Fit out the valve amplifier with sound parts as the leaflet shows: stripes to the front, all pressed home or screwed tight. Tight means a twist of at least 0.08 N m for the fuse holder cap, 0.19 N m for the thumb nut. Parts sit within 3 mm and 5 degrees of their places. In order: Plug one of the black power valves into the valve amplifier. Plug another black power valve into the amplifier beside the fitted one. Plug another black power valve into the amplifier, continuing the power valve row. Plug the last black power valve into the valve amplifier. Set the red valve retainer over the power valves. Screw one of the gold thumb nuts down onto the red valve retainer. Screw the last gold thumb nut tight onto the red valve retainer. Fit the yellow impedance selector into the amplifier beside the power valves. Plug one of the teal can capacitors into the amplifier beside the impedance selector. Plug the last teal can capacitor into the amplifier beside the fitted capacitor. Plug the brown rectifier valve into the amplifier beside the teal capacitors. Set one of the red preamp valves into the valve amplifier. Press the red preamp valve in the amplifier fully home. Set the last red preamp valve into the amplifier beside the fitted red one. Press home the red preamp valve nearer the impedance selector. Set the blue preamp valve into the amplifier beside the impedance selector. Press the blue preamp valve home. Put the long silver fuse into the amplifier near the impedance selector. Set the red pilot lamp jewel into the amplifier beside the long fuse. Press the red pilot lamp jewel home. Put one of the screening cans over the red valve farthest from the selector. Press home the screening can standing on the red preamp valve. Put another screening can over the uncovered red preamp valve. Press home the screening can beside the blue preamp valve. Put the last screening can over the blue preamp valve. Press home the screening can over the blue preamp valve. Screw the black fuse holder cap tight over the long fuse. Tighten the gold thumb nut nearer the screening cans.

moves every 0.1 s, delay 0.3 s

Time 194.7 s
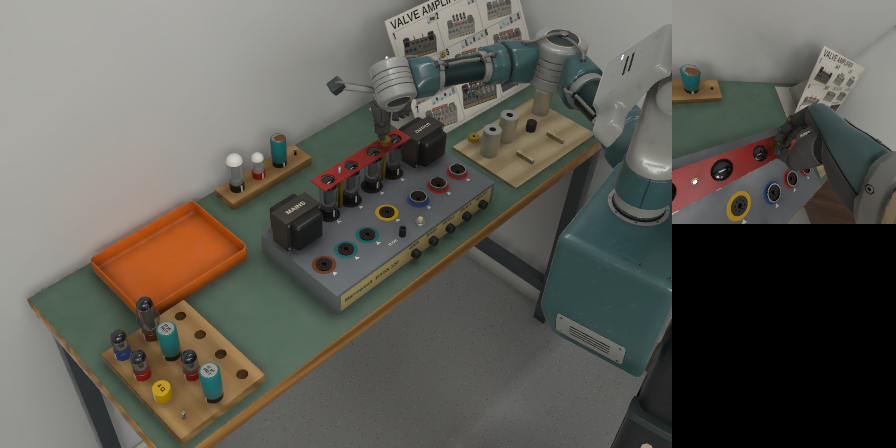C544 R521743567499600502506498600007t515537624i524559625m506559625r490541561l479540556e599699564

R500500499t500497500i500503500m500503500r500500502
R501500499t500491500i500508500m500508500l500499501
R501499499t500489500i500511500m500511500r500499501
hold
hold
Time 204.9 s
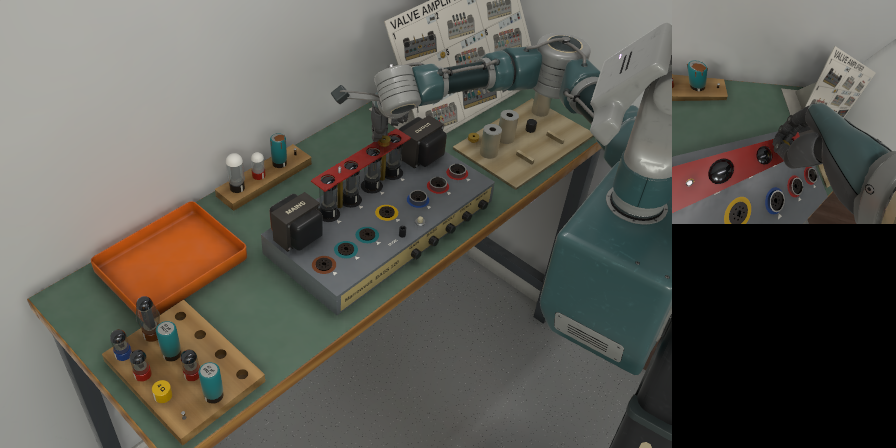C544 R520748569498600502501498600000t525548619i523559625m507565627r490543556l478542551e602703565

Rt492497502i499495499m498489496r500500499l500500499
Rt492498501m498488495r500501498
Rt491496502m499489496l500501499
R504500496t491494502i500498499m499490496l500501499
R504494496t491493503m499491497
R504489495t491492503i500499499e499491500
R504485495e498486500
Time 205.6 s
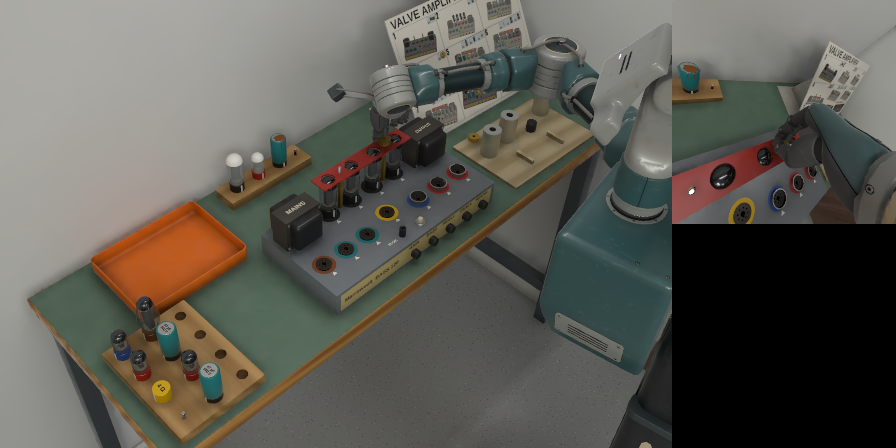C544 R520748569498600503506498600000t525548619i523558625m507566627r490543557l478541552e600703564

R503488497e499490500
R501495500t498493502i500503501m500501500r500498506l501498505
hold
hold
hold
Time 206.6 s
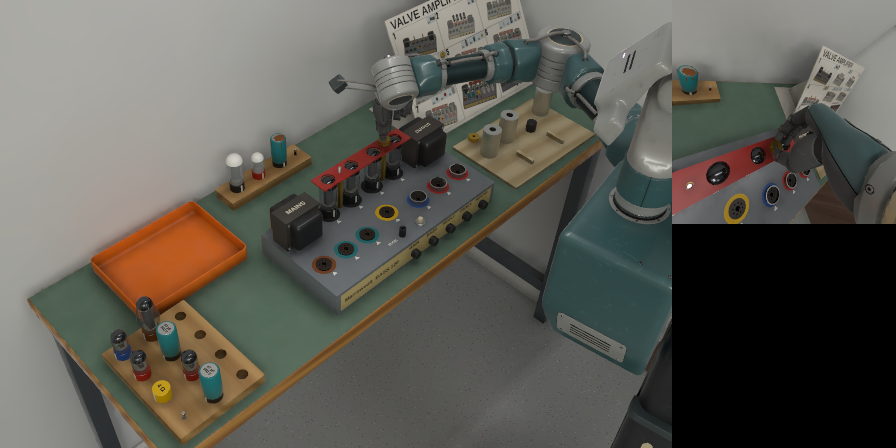C544 R521742568499600502506498600013t515533624i523561625m506561625r490541563l479540557e600699564

hold
Rr500499501l501499501
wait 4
R501499499
hold
hold
hold
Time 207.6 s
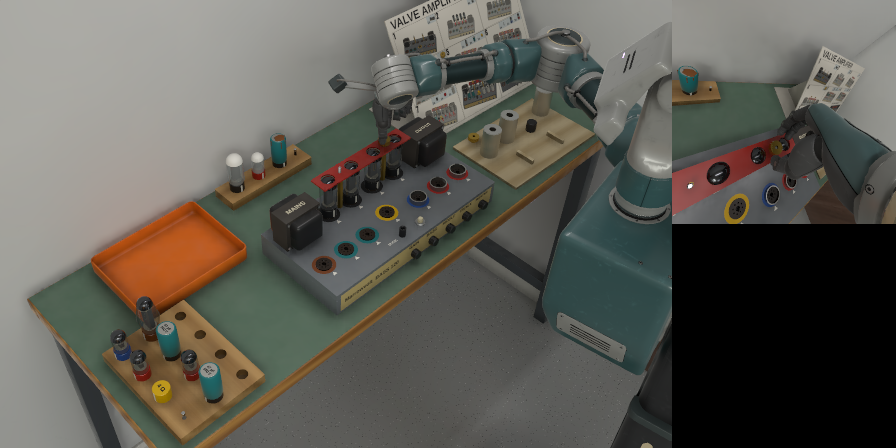C544 R521742568499600502506498600034t515522624i523571625m506572625r490540566l479539560e600699564

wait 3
R501500499500492500500
R501500499500484500500
R501499499500481500500
R501499499500481500500
R500499499500481500500
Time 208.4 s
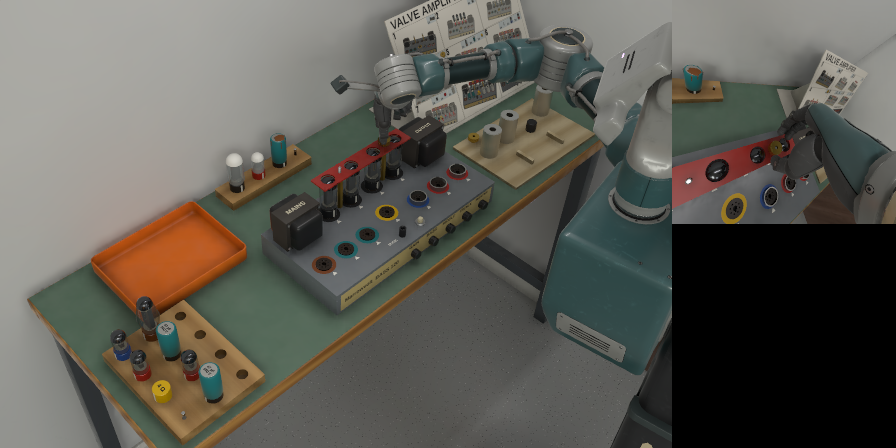C544 R521742569499600502498498600034t515522624i523571625m506572625r490540566l479539560e601699565

R500499499500481501500
R500499499500481501500e519499503
R501499499500481500500
R500499499500481500500
R500500499500481500500
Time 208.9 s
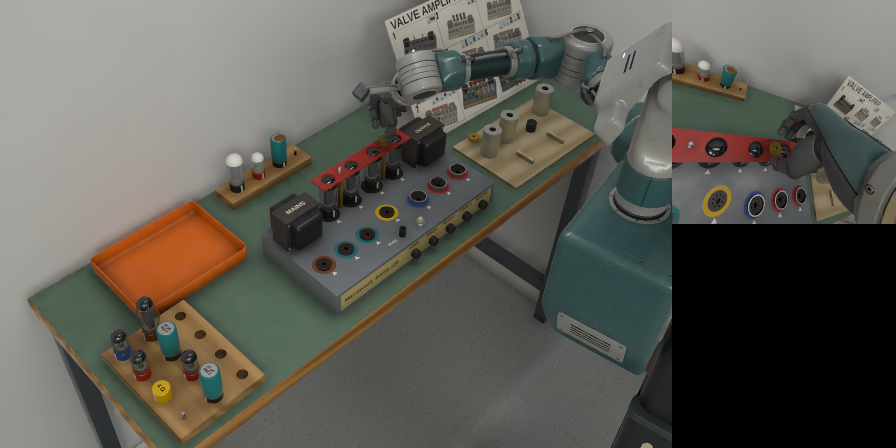C544 R521742569499600502466498594034t515522624i523571625m506572625r490540566l479539560e611699567

R500499499500481501500
R501499499500481501500
R501499499500481500500
R500500499500481500500
R500500499500481500500
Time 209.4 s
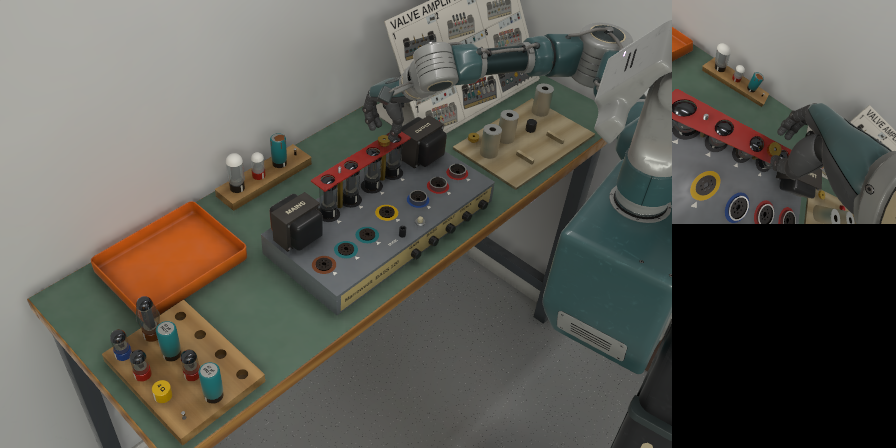C544 R521742569498600501433497574034t515522624i523571625m506572625r490540566l479539560e620699568

R501499499500481500500e511499500
R500499499500481500500
R500500499500482501500
R501506499500489500500
R501511499
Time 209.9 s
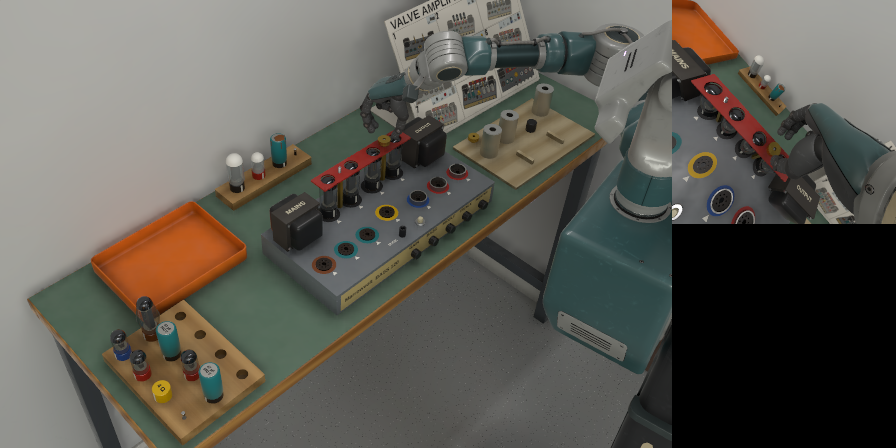C544 R521742569498600501413498548034t515522624i523571625m506572625r490540566l479539560e626700568

R500514498
R500513498
R500508498
hold
hold
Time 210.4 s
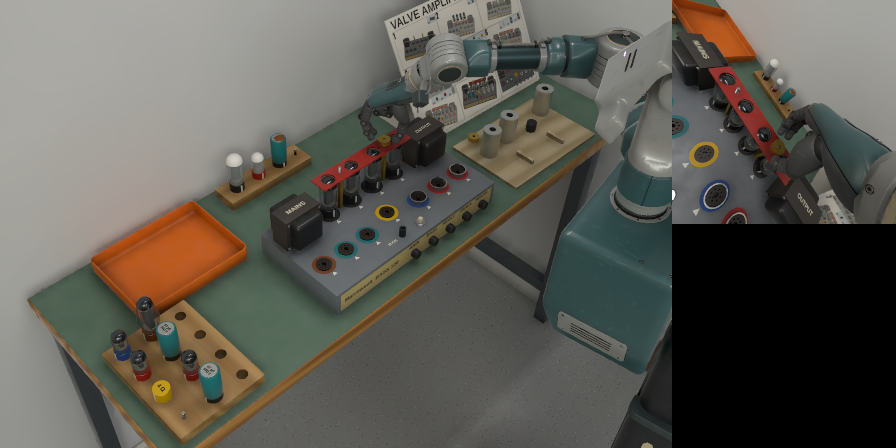C544 R522747570498600501406498533034t515522624i523571625m506572625r490540566l479539560e628702568

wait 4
R501499498t500505500i500496500m500495500
Rt500511500i500490500m500489500
R501499499t500508500i500492500m500492500
Rt501513497i500495499m500495498r500500499l500500499
Rt503530488i498489496m500489494r500500497l500500498
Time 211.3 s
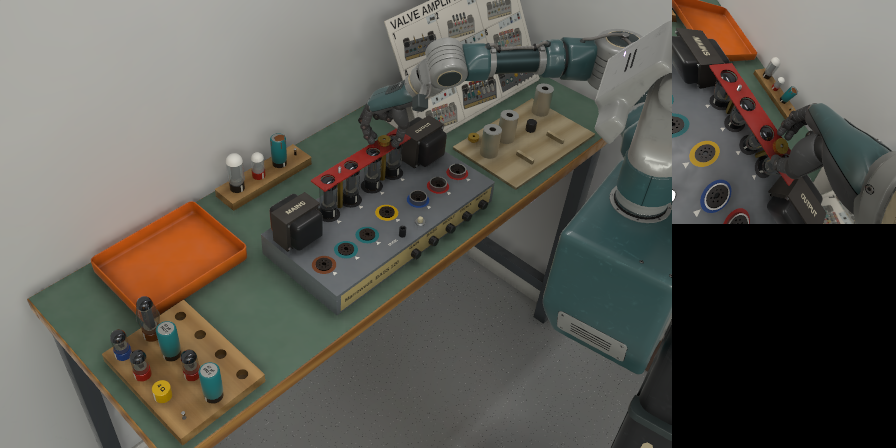C544 R522748569498600501406498533030t515525624i523569625m506569625r490540566l479539560e628702568

Rt506546474i497479491m499480489l500500497
Rt507547470i497477489m499479488r500500497l501500497
Rt508548470i496474488m499476487r500500497
Ri495475489r500500497l501501497
Ri493478490r500500497
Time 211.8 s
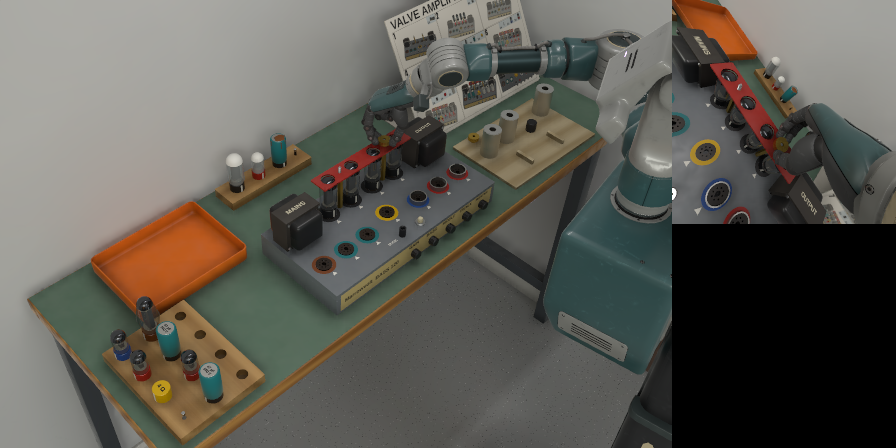C544 R522748569498600501406498533017t515532624i523564625m506563624r490540564l479539558e628702568

Rt509544473i492482492m501477488r500500497l500500498
Rt508541478i491485494m501480491r500501497l500500498
Rt507536482i492487495m501483493l500500498
Rt506533485i493487495m500485494l500501498
R499499501500501501500t507528488i496488496m502486494r499501499
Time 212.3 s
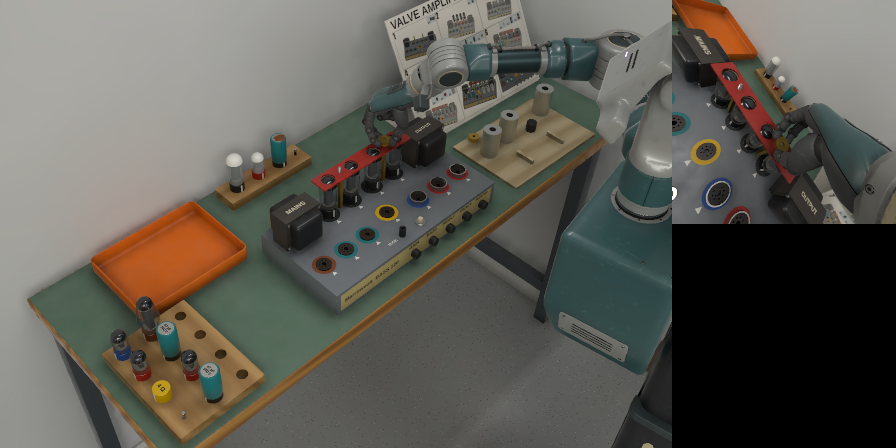C544 R522749569498600501406498533013t514533623i529559623m505563624r490540559l479540554e628702568

R499499501500508501500t506526489i496489496m501487494l500501499
R499499500501516500500t506526490i497489496r500501499l500501499
R499499500501520500500t506527489r500501499e494495501
R500499500500520500500t508531487i497487495m499486494
R500498500500520500500t510534485i497486495m499485493r500502499l500501500
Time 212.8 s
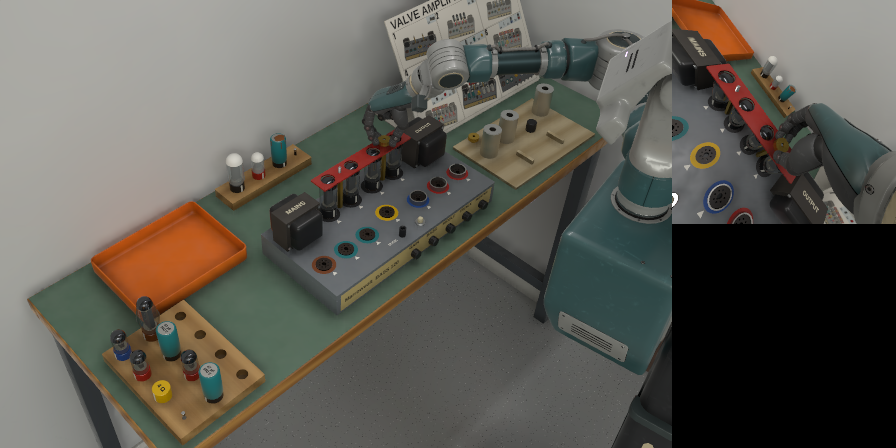C544 R522748569497600500408498540016t513531624i524562625m506563625r490541557l478541551e628703568

R500499499501521500500t511537482i498483493m498483492
R500499498501520500500t513538481m498482491
R499499498500520500500i497482493
R499498498500520500500t515536482m500486493
R499498498500520500500t516535483
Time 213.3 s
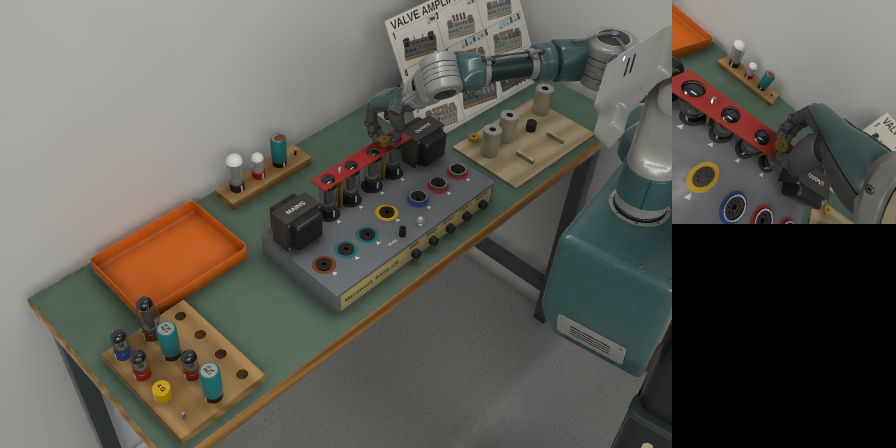C544 R522748569498600502428497570015t510532623i524562625m506561624r490543556l478542551e623701568

R499498498500520500500t518534484
R500498498501520500500
R500499499501515500500t517533485i496484493
R500499499500510499500t517532485i496485494
R501499499500508499500t518532485
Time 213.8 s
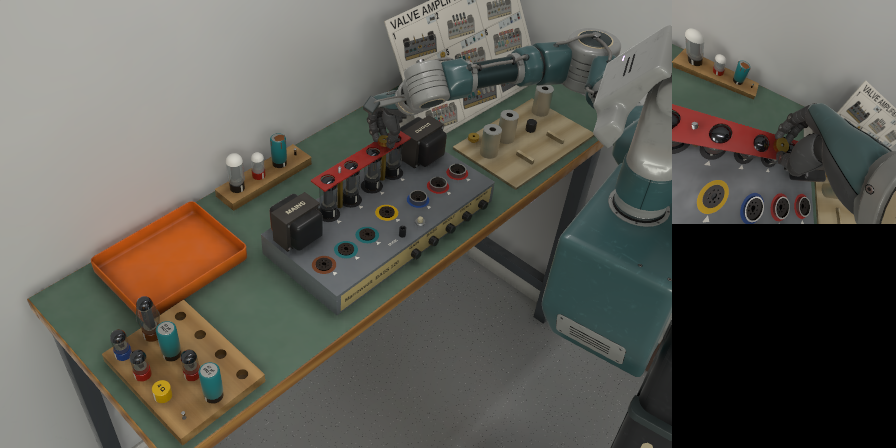C544 R522748569498600501457498590015t509532623i525561624m505563624r490544556l478542551e615702568

R501499499500498500500
Rt517533485i497483493m501488495
R498499497
Ri497480492m500492497
hold
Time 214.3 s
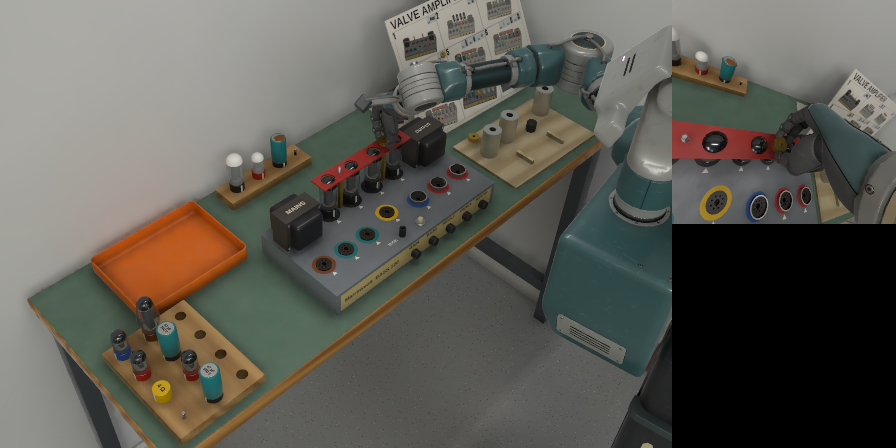C544 R523748569498600502465498594014t513532623i524564625m505558623r490544556l478542551e612702567

R496499497501502501500t513531486i496481492
R496499497501509501500t514530487m500493497
R496499496500514501500i497482493
R495499496500516500500t515531486m500492496
R495499496500514500500i498481493
R496499496500508501500
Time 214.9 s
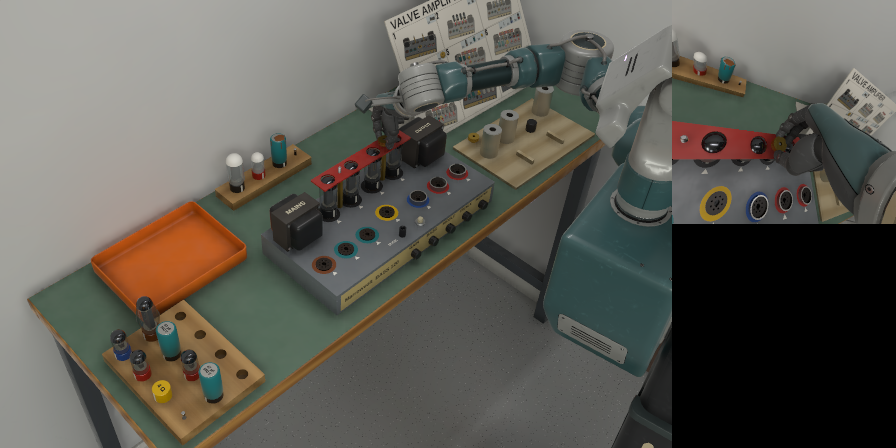C544 R523748569498600503468497595014t513532624i523564625m505559624r490544556l478542551e611703567

R496499497500503501500t519531486m500490495
hold
hold
Rt513519494i497488496m500494498
Rt502503500i499498500m500499500
